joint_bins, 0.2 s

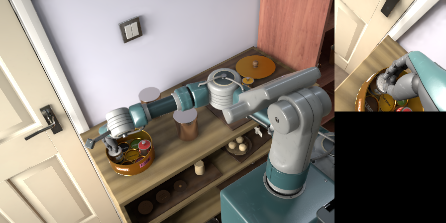R joints 94 -4 -93 74 -121 76 -105, 586 222 74, 0 1 -100, 99 15 0, 6, tips 15 36 124, 24 57 125, 7 58 125, -10 42 58, -21 41 53. Torso joints 569. Base. Camera -173 320 900, 67 -28 -69, -51 -85 -14

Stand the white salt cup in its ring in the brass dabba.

122 128 128 127 122 127 129 0 128 128 128 128 128 128 128 128 128 128 128 128 128 128 128 129 128 128 128
